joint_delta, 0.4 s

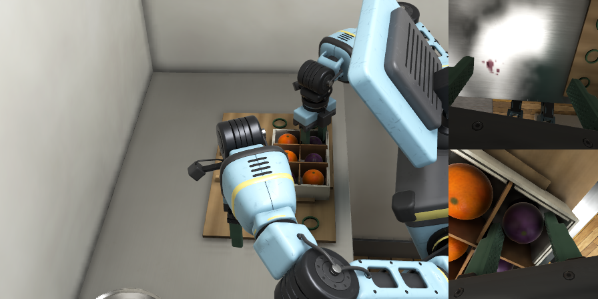R joints 129 68 -104 127 -86 86 -85, 393 -303 963, 0 0 -100, -60 -80 0, 49. L joints 149 37 -100 98 -61 97 -119, 467 174 1158, 0 0 -100, 0 -100 0, 110. Torso joints 425. Base. Camera 249 972 2074, 22 -71 -66, -97 -24 -6

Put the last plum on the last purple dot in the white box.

R514500515498520519499500
